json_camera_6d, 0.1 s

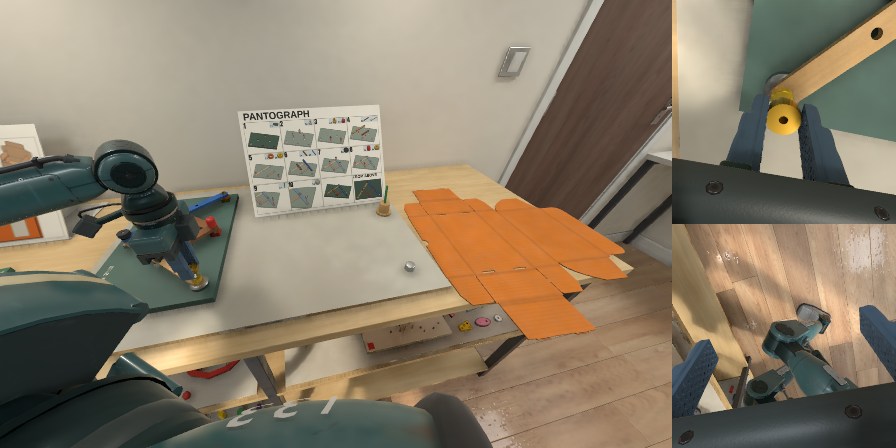R 482 278 149, 0 78 63, 17 62 -77, 110. L -287 85 438, 0 78 62, -21 -61 77, 24. Base. Camera 422, 0 -78 -63
{"right": {"position": [0.482, 0.278, 0.149], "rotation": [0.986, -0.104, 0.132, 0.169, 0.618, -0.768], "gripper": 0.110}, "left": {"position": [-0.287, 0.085, 0.438], "rotation": [-0.978, 0.129, -0.165, -0.209, -0.609, 0.765], "gripper": 0.024}, "base": [0.000, 0.000, 0.000]}

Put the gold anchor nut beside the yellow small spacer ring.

{"right": {"position": [0.482, 0.278, 0.149], "rotation": [0.986, -0.104, 0.132, 0.168, 0.618, -0.768], "gripper": 0.110}, "left": {"position": [-0.287, 0.089, 0.441], "rotation": [-0.978, 0.129, -0.165, -0.210, -0.609, 0.765], "gripper": 0.015}, "base": [0.000, 0.000, 0.000]}
